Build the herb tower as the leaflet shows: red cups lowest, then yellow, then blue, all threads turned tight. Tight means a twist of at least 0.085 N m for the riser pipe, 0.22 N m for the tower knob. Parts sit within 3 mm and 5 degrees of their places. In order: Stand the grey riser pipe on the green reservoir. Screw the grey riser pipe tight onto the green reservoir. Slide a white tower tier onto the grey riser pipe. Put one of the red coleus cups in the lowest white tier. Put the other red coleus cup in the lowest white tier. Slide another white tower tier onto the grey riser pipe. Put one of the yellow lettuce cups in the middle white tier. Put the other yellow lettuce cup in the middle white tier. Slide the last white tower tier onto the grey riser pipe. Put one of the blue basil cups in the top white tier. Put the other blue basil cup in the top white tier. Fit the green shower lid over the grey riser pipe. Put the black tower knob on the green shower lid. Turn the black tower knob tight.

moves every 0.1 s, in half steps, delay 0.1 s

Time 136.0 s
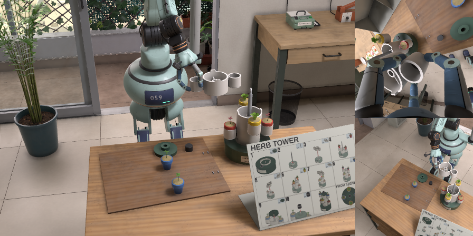C531 R518705653537589475449542575047t500473645i527517646m470517646e473604740

R590452520503502498500
R582454518503504498500t500514494
R561464513
R542476508
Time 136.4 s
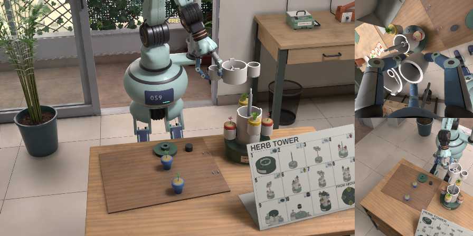C531 R535696656536590475450541576047t500472645i527517646m470517646e475604742

R522488506502500499500
R508496502t500514495m532486484
hold
hold
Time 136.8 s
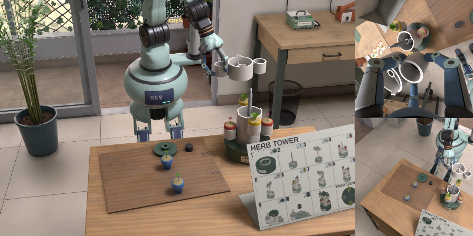C531 R538695657536590476450541577047t500472645i527517646m471517646e476604742

hold
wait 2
R509500483
R519502461499498498500
R531506438498498501500
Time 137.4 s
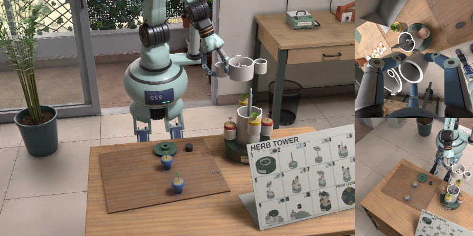C531 R541695651537590476449541576047t500472645i527517646m471517646e477605738

R537508428498498501500t500513495i469491486m533487484
R533518437
R523530457
R510540478
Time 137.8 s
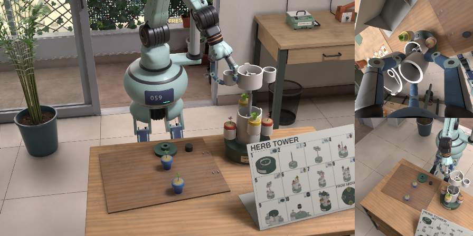C531 R547699640536590476448541575047t500472645i527517646m471518646e484611726

R503548494
R500552500
R501556502499498498500
R500564500t499512496i469492487
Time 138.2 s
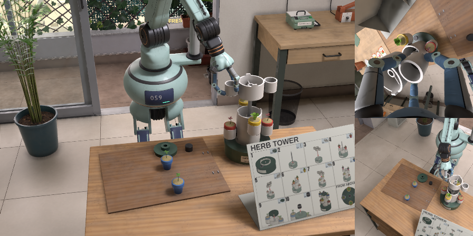C531 R547711639537590476448541575047t500472645i527517646m471518646e487613722

R500570500
R500562500
R498546501
R498534501
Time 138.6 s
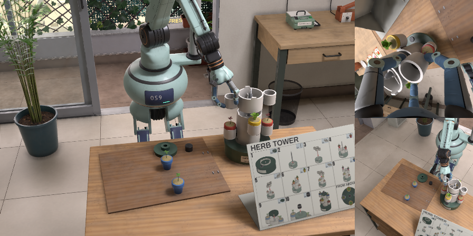C531 R547724639537590476448541575047t500472646i527517646m471518646e489617716

R498526501
R500514500i468492486m533488484
hold
hold
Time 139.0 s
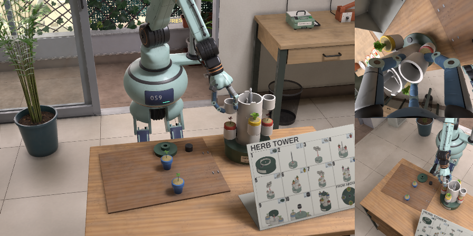C531 R547727639537590476448542575047t500472646i527517646m471518646e490618715

hold
hold
Rt499511496m534488483
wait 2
R500502500498500501500t500506498i484494495m518493494
Rt500501500i499500500m501500500
Rt500498500i502501500m498501500
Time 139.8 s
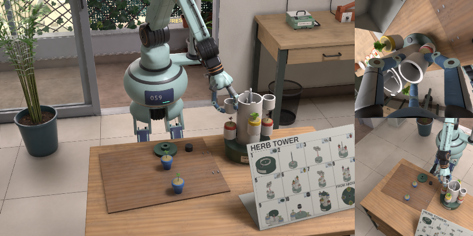C531 R547727639536590475448542574049t500471646i528517646m469518647e490618715

Rt500496500i503502500m497502500
Rt500487500i509505500m492505500
Rt500485500i512506500m491506500
R500498500t500490500i507503500m495503500
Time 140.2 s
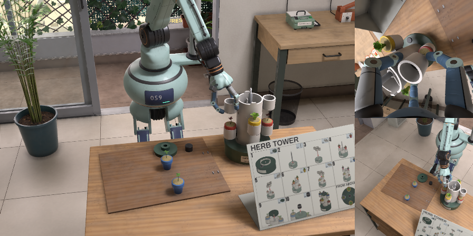C531 R547728639536590475448542575068t500460646i536521646m462522647e490618715

Rm499500500
hold
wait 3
R500490500
R498472501
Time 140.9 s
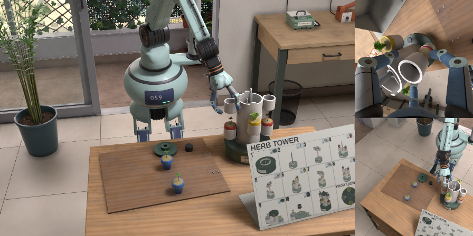C531 R547727639536590475448542575073t500456646i539522646m461522647e490618715

R495450499
R488430495
R473434477497504499500
R450462448494506497500
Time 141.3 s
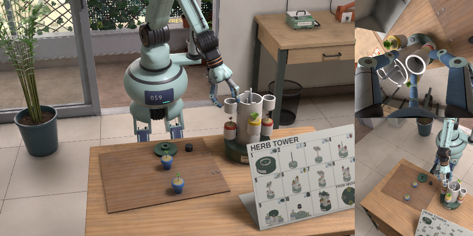C531 R544714637536589474449543575073t500456646i539522646m461522647e486614720

R436488428491504496500
R430506423490504499500
R433522428493504500500
R438540432493504500500
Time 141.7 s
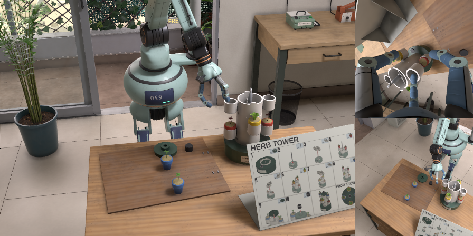C531 R531713623537587468452548574073t500456646i539522646m461522647e482617714

R442552434
R443560436
R445564440497500502500
R446566441494500501500
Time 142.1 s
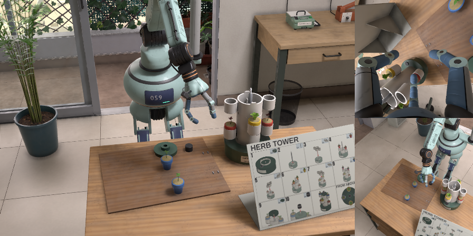C531 R518725609537586466453549573073t500456646i539522646m461522647e480626702

R446566441494500501500
R446566441494500501500
R447564440492500502500
R446564441489500502500
